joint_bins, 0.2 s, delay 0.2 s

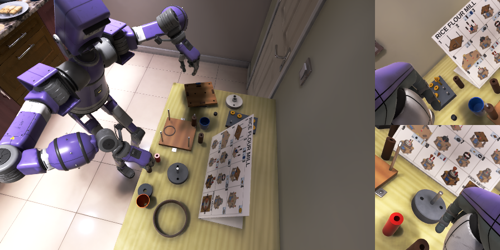R joints 128 66 -108 126 60 -54 51, 481 -187 961, 0 0 -100, 94 33 0, 25, tips 15 19 124, 15 75 126, 6 43 74, -10 41 66. L joints 120 60 -56 123 77 -103 60, 458 217 1163, 0 -1 -100, -100 -5 0, 18, tips 15 -24 125, 16 -70 125, 7 -43 74, -10 -40 66. Torso joints 420. Base. Camera 806 -394 1786, -27 48 -83, 86 51 1

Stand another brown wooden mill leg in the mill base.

121 126 127 126 119 132 132 67 128 128 128 128 128 128 128 128 128 128 128 128 128 128 128 128 128 128 128 48 128 128 128 128 128 128 128 128 128 128 128 128 128 128 128 128
